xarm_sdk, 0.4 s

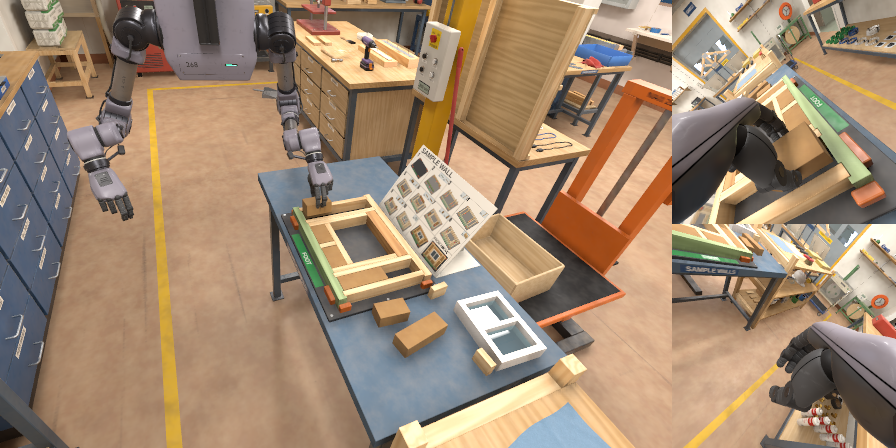R 400 -291 161, 0 0 -100, 87 50 0, 29, tips 15 25 124, 22 69 126, 5 68 125, -11 40 66, -27 38 60. L 326 317 100, 13 3 -99, -98 -16 -14, 50, tips 15 -13 124, 23 -79 125, 5 -79 126, -12 -43 56, -28 -39 51. Base. Camera 1391 88 894, -74 22 -64, 22 97 8
right.set_servo_cartesian([400.4, -291.2, 161.0, -179.8, -0.1, 120.1])
right.set_gripper_position(253)
right.move_thumb(15.3, 24.9, 124.0)
right.move_index(22.4, 68.6, 125.5)
right.move_middle(5.0, 68.2, 125.0)
right.move_ring(-11.3, 40.2, 65.7)
right.move_little(-27.1, 37.9, 59.7)
left.set_servo_cartesian([326.0, 317.1, 99.9, -172.2, 0.4, -80.4])
left.set_gripper_position(447)
left.move_thumb(14.6, -13.2, 124.5)
left.move_index(23.4, -78.7, 125.4)
left.move_middle(5.0, -78.6, 125.6)
left.move_ring(-11.8, -43.4, 55.6)
left.move_little(-27.6, -39.4, 50.9)
base.move(0.0, 0.0, 0.0)

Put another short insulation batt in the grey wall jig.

right.set_servo_cartesian([400.3, -291.1, 161.0, -179.8, -0.1, 120.1])
right.move_index(22.4, 69.3, 125.3)
right.move_middle(5.0, 68.6, 124.8)
right.move_ring(-11.5, 40.1, 65.2)
right.move_little(-27.1, 37.8, 59.4)
left.set_servo_cartesian([325.3, 316.3, 90.0, -172.2, 0.4, -80.4])
left.set_gripper_position(312)
left.move_thumb(15.6, -30.1, 122.4)
left.move_index(22.4, -70.2, 124.4)
left.move_middle(5.0, -69.2, 123.5)
left.move_ring(-11.6, -43.5, 55.6)
left.move_little(-27.3, -39.1, 50.9)
base.move(0.1, 0.1, 0.0)
